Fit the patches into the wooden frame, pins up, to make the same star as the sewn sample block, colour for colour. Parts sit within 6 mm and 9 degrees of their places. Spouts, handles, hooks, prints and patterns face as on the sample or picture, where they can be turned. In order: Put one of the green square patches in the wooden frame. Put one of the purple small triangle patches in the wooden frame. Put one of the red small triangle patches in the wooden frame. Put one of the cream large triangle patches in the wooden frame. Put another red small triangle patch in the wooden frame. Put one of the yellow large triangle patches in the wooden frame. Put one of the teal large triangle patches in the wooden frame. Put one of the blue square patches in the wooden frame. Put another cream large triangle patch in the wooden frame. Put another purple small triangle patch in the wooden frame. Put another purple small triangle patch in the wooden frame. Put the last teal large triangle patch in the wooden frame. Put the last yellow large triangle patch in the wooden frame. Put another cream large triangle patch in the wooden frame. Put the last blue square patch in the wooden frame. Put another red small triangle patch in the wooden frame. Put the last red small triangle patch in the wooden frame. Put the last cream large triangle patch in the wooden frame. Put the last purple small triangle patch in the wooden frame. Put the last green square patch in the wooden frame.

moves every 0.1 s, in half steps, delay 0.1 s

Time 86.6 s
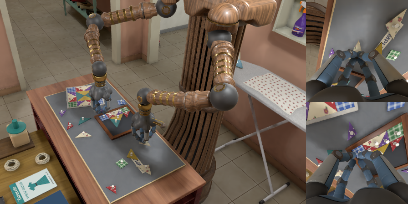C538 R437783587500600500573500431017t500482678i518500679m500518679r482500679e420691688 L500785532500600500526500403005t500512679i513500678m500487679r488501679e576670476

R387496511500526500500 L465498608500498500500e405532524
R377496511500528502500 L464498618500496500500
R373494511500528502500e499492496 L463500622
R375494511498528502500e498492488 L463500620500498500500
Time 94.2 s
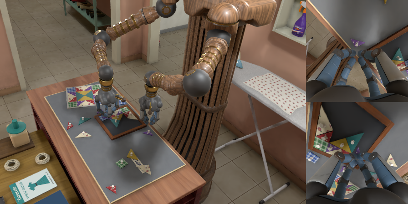C538 R448785579500600500405500469006t500487678i513500678m500512678r488500678e430715681 L509781563500600500426500432018t500518678i518500679m500481678r482500679e550660483

L501500504
hold
hold
hold
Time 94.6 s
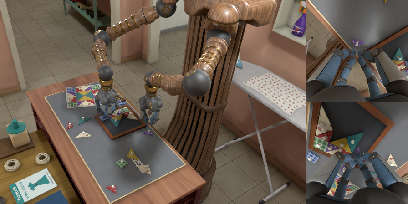C538 R448785579500600500405500469006t500487678i513500678m500512678r488500678e430715681 L509781563500600500426500432018t500518678i518500679m500481678r482500679e550660483

R502508502 L501506496
R502518502 L502514490
R500524502 L500524486
R500526502 L500530484500502500500
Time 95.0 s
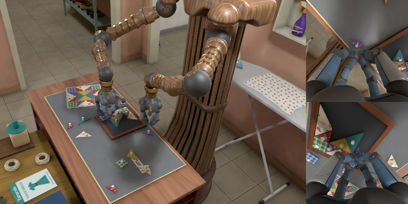C538 R448787579500600500405500469006t500487678i513500678m500512678r488500678e431716682 L508783562500600500426500432018t500518678i518500679m500481678r482500679e550661482

R502524502e502504498 L500536486e498516500
R502518502 L502538488
R502512502 L501534496
R502508502 L502528500
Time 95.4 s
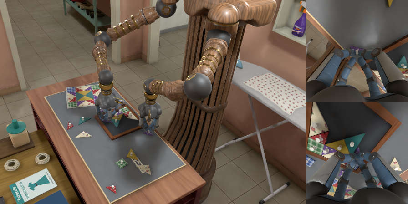C538 R448792579500600500405500469006t500487678i513500678m500512678r488500678e431717682 L508790559500600500426500433018t500518678i518500679m500481678r482500679e551665482

R501504504 L502518502
R501500506 L502508502
Rm501486492r516500490 L502502502
R501500504
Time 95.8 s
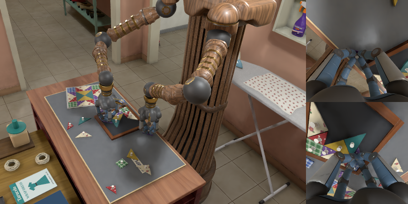C538 R448793579500600500405500468006t500487678i513500678m500512678r488500678e432718682 L508795558500600500426500433018t500518678i518500679m500481678r482500679e551669482

R501500504
L500500502
hold
hold
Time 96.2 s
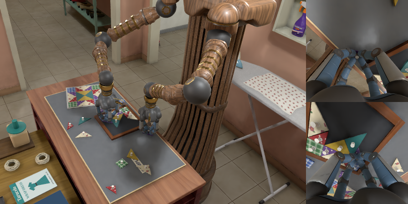C538 R448793579500600500405500469006t500487678i513500678m500512678r488500678e432718682 L508795558500600500426500433018t500518678i518500679m500481678r482500679e551669482

Rt500507496i489500494m500489494r512500493 L502498502t500498501i497500500m500502501r504500500
Rt500502499i496500498m500496498r504500498 Lt500496501i494500500m500504501r506500500
Rt500499500i501500500m500501500r499500500 Lt500495500m500505500r506500499
Rt500499500i501500500m500501500r499500500 Lt500494499i494500499m500506499r507500499
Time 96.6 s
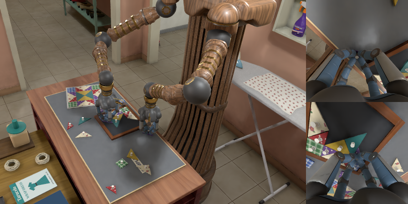C538 R448793579500600500405500469006t500487678i513500678m500513678r488500678e432718682 L508795558500600500426500433015t500516679i516500679m500482679r484500680e551669482

Rt500498500i502500500m500502500r498500500 Lt500494499i498500499m500506499r502500499
Rt500498500i502500500m500502500r498500500 Lt500500499m500503500
Rt500497500i502500500m500503500r497500500 Lt500496497i492500495m500507496r508501495
Rt500499500m500502500r498500500 Lt500492495i485500492m500512492r514501492
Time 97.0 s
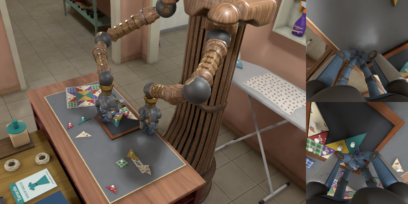C538 R448793580500600500405500469011t500485678i515500678m500515679r486500678e432718682 L508795558500600500426500433007t500513680i514500680m500486680r486499680e551669482

Rt500499500i502500500m500502500r498500500 Lt500488493i481500489m500516489r518500489
Rt500499500m500502500r498500500 Li482500490
R502496502 L502498502i483500490m500515491
R502488502 L502490502r517500490
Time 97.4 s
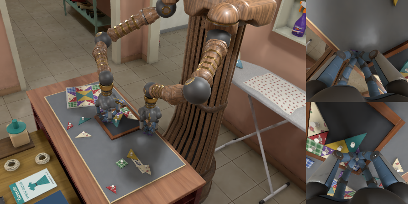C538 R448794580500600500405500469015t500483678i517500678m500517679r483500678e432718683 L508795558500600500426500433005t500512678i512500679m500488678r488500679e551669482

R500478502 L502478502
R500464502 L502464502
R502456502r499500500 L502456502500498500500
R498460502500498502500 L497460504500490500500
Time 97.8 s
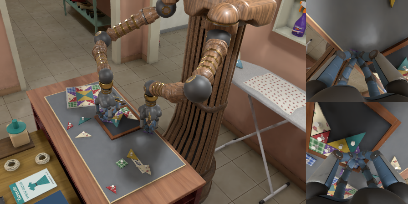C538 R448789579500600500405500469017t500482678i518500679m500518679r482500678e431717683 L508791558500600500426499433005t500512678i512500679m500487678r488500679e552665482

R491472503500496500500 L495472507500478500500
R482484501500490500500e490480498 L490486513500460500500
R473494502500486500500e490478500 L485496518500442498500
R465498503500482500500 L479500521500422498500
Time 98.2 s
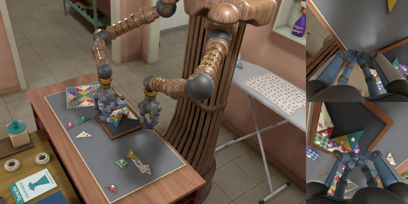C538 R446783579500600500406500465017t500482678i518500679m500518679r482500678e429713683 L507785560499600500439500421005t500512678i512500679m500487678r488500679e553664481

R459498504500480500500 L476500525498408500500
R457496503500478500500 L476500527498402500500e497572510
R457496503500478500500 L475500529500400500500e496570514
R455496503500478500500 L473500528500400502500
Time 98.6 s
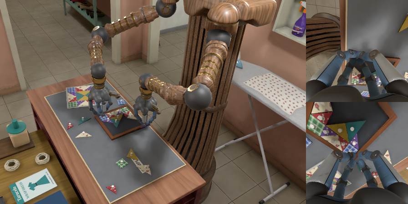C538 R437783580500600500413500451017t500482678i518500679m500518679r482500678e427709684 L502785564501600500501500400005t500512678i512500679m500487678r488500679e553678482

R455494501498478500500 L474498526498400502500
R457496502498478500500 L474500526500400500500
R457496503500478502500e491478495 L473500528500400500500e496572524
R455496503500478502500 L476500527500400500500e494568527
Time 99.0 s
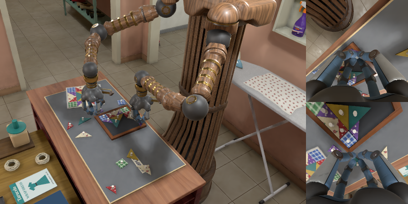C538 R427782580501600500422500437017t500482678i518500679m500518679r482500678e426706684 L496785570501600500570500428005t500512678i512500679m500487678r488500679e554695486

R455496501500478500500 L476498527498400502500
R457496502500478500500 L474500526498400502500
R457496502500478502500 L474500526500400500500i483501490e496572540
R459496502500480502500 L476500525500404500500e498566540
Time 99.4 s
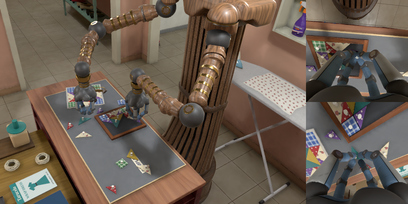C538 R416781580500600500434500425017t500482678i518500679m500518679r482500678e424701684 L490785575501600500600499497005t500512678i512500679m500487678r488500679e553711493

R461496502500480500500 L478498525500410502500e498562542
R467496503500482500500 L483498522500424502500e496554538
R475496502500488502500 L487500516498442502500e495540530
R486496502500492502500 L492500511498462502500e493520517
